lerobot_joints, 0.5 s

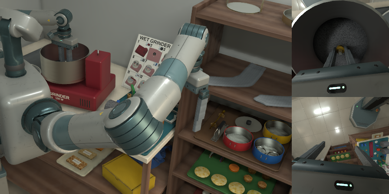R joints -2 122 29 108 -51 102 -149, 400 -450 386, 0 0 -100, 0 100 0, 128. L joints 109 79 -96 126 -79 98 -107, 430 427 148, 0 0 -100, -42 91 0, 32. Torso joints 624. Base. Camera -260 -1080 1012, 54 66 -53, 80 -60 7
{"right_j1.pos": -1.7, "right_j2.pos": 121.5, "right_j3.pos": 29.0, "right_j4.pos": 108.0, "right_j5.pos": -50.9, "right_j6.pos": 101.9, "right_j7.pos": -148.9, "right_grip.pos": 100, "left_j1.pos": 109.0, "left_j2.pos": 78.5, "left_j3.pos": -95.8, "left_j4.pos": 126.1, "left_j5.pos": -79.4, "left_j6.pos": 98.2, "left_j7.pos": -107.0, "left_grip.pos": 25, "t1.pos": 624.0, "forward.pos": 0.0, "left.pos": 0.0, "turn_left.pos": 0.0}

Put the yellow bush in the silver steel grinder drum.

{"right_j1.pos": -1.8, "right_j2.pos": 121.5, "right_j3.pos": 29.0, "right_j4.pos": 107.9, "right_j5.pos": -50.9, "right_j6.pos": 101.9, "right_j7.pos": -149.0, "right_grip.pos": 100, "left_j1.pos": 108.8, "left_j2.pos": 78.7, "left_j3.pos": -95.9, "left_j4.pos": 126.2, "left_j5.pos": -79.7, "left_j6.pos": 97.9, "left_j7.pos": -107.1, "left_grip.pos": 34, "t1.pos": 624.0, "forward.pos": 0.0, "left.pos": 0.0, "turn_left.pos": 0.0}
